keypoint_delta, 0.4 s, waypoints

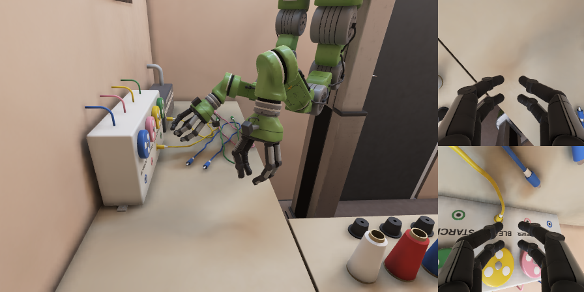R -136 365 789, -72 60 -34, 43 0 -90, 25, tips 19 -20 147, 18 20 147, -18 19 146, -18 -20 146. L 89 337 495, -15 97 -21, -78 1 62, 24, tips 18 20 146, 18 -20 147, -18 -20 147, -18 20 146. Base. Camera 474, 1 47 89, 100 -2 0

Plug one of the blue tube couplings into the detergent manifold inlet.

R501511532529491418559490441t500500500i500500500m500500500r500500500 L500500500496500502503500497t500500500i500500500m500500500r500501500 B500500500
